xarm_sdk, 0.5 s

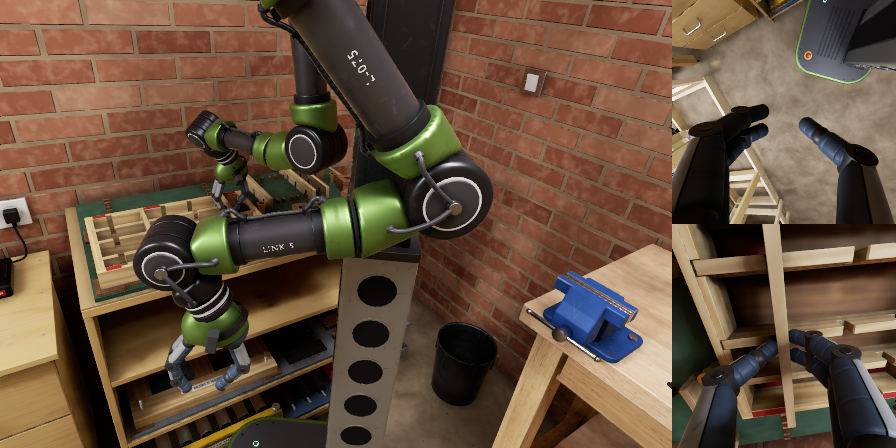R 263 -385 937, 7 4 -100, 82 57 8, 9, tips 0 -14 145, 12 12 147, -12 12 147. L 133 229 970, 20 3 -98, -97 -15 -21, 32, tips 0 25 145, 12 -24 146, -12 -24 146. Base. Camera -56 673 1513, 1 -87 -49, -100 -6 7
right.set_servo_cartesian([262.7, -385.4, 937.4, 175.2, 0.3, 125.0])
right.set_gripper_position(59)
right.move_thumb(0.0, -13.9, 144.9)
right.move_index(11.5, 12.0, 147.1)
right.move_middle(-11.5, 11.9, 146.6)
left.set_servo_cartesian([132.6, 229.0, 969.9, -168.1, -0.1, -81.4])
left.set_gripper_position(218)
left.move_thumb(0.0, 25.2, 145.4)
left.move_index(11.5, -24.2, 146.1)
left.move_middle(-11.5, -24.2, 146.1)
base.move(0.0, 0.0, 0.0)

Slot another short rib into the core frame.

right.set_servo_cartesian([251.4, -394.1, 959.0, 182.3, 0.0, 125.0])
right.set_gripper_position(147)
right.move_thumb(0.0, -20.1, 144.9)
right.move_index(11.5, 19.5, 147.0)
right.move_middle(-11.5, 18.4, 146.6)
left.set_servo_cartesian([133.3, 228.2, 970.2, -168.1, 0.0, -81.4])
left.move_thumb(0.0, 25.2, 145.3)
left.move_index(11.5, -24.5, 146.2)
left.move_middle(-11.5, -24.5, 146.2)
